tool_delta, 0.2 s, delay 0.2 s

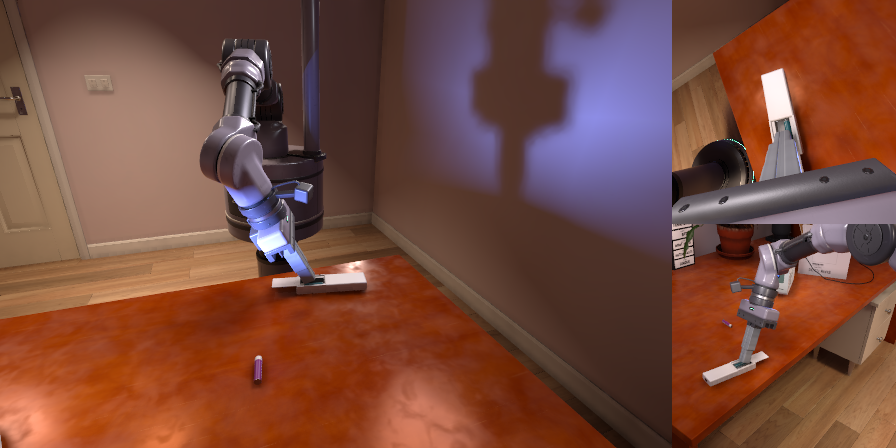R -52 345 580, 40 89 21, 11 18 -98, 0. Camera 1126, 0 38 93, 100 -1 0

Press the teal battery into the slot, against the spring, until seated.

R502499494498500499500
